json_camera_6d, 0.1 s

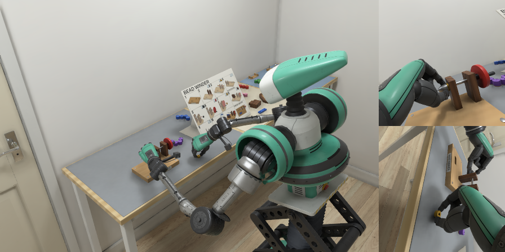R 45 144 1665, -12 57 81, -93 22 -29, 4, tips 14 33 125, 16 60 126, 7 44 67, -10 40 59, -21 40 53. L -175 125 1610, -2 16 99, 54 83 -12, 3, tips 16 -33 124, 16 -58 126, 7 -45 63, -10 -43 55, -22 -42 51. Base. Camera 1773, -6 -87 -50
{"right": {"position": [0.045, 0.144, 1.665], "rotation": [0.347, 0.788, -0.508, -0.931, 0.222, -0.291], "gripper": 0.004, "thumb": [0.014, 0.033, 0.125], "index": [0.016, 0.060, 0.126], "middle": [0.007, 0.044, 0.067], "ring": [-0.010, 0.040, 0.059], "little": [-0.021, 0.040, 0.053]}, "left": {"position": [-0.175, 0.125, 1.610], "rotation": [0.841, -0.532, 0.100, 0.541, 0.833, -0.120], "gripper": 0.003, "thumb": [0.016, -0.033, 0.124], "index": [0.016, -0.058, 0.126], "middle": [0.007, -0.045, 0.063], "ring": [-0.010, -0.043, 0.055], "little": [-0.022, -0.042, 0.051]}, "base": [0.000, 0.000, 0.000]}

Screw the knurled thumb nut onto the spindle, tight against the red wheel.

{"right": {"position": [0.042, 0.114, 1.650], "rotation": [0.332, 0.778, -0.534, -0.935, 0.197, -0.295], "gripper": 0.000, "thumb": [0.015, 0.039, 0.123], "index": [0.017, 0.053, 0.124], "middle": [0.007, 0.044, 0.065], "ring": [-0.010, 0.041, 0.057], "little": [-0.021, 0.041, 0.051]}, "left": {"position": [-0.175, 0.124, 1.610], "rotation": [0.821, -0.561, 0.108, 0.571, 0.800, -0.185], "gripper": 0.000, "thumb": [0.017, -0.047, 0.120], "index": [0.018, -0.043, 0.120], "middle": [0.007, -0.045, 0.063], "ring": [-0.010, -0.043, 0.055], "little": [-0.021, -0.042, 0.051]}, "base": [0.000, 0.000, 0.000]}
